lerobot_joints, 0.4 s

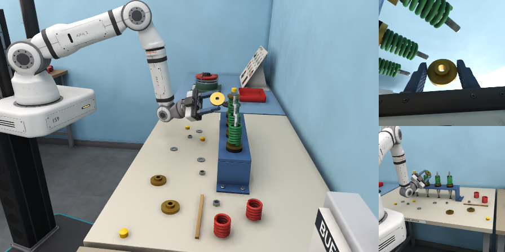R joints -29 65 106 33 -103 43, 685 206 213, 93 -10 34, -19 68 71, 51. Torso joints 591. Base. Camera 928 -724 507, -32 87 -38, 94 35 1
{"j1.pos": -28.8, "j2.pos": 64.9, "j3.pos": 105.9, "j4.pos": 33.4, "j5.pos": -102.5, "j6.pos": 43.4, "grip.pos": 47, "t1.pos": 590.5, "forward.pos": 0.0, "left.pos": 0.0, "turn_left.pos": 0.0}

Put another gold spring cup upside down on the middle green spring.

{"j1.pos": -15.1, "j2.pos": 64.4, "j3.pos": 107.9, "j4.pos": 3.4, "j5.pos": -109.3, "j6.pos": 4.0, "grip.pos": 33, "t1.pos": 590.6, "forward.pos": 0.1, "left.pos": 0.0, "turn_left.pos": 0.0}
